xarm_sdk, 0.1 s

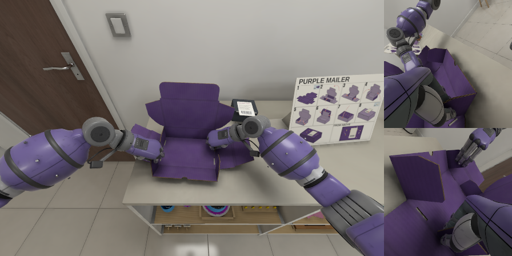R 534 -101 21, 35 0 -94, 2 100 0, 0, tips 16 40 124, 21 52 126, 4 52 125, -12 51 121. L 446 141 60, 26 -2 -97, 6 100 -1, 0, tips 15 -37 124, 20 -50 125, 4 -50 125, -12 -48 122. Base. Head 0 46. Camera 164 0 522, 70 0 -72, 0 -100 0
right.set_servo_cartesian([534.1, -100.9, 20.8, 179.8, 20.7, 178.9])
right.set_gripper_position(0)
right.move_thumb(15.7, 39.8, 124.1)
right.move_index(20.8, 51.9, 125.9)
right.move_middle(4.1, 51.9, 124.9)
right.move_ring(-12.2, 50.5, 121.4)
left.set_servo_cartesian([446.3, 140.6, 60.1, -179.6, 15.2, 176.7])
left.set_gripper_position(0)
left.move_thumb(15.5, -37.2, 123.8)
left.move_index(20.3, -49.6, 125.4)
left.move_middle(4.4, -49.6, 124.7)
left.move_ring(-12.0, -48.4, 121.8)
base.move(0.0, 0.0, 0.0)
head.move(0.0, 45.8)

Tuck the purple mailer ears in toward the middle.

right.set_servo_cartesian([533.4, -102.5, 15.8, 179.9, 20.1, 178.8])
right.move_thumb(17.9, 65.9, 112.0)
right.move_index(19.2, 33.0, 117.6)
right.move_middle(4.4, 46.6, 123.0)
right.move_ring(-11.4, 45.5, 119.3)
left.set_servo_cartesian([450.9, 138.7, 57.0, -180.0, 13.6, 176.6])
left.move_thumb(18.4, -63.8, 111.5)
left.move_index(19.3, -32.8, 117.8)
left.move_middle(4.7, -43.0, 121.4)
left.move_ring(-11.2, -44.0, 119.9)
base.move(0.1, 0.0, 0.0)
head.move(-0.1, 45.8)
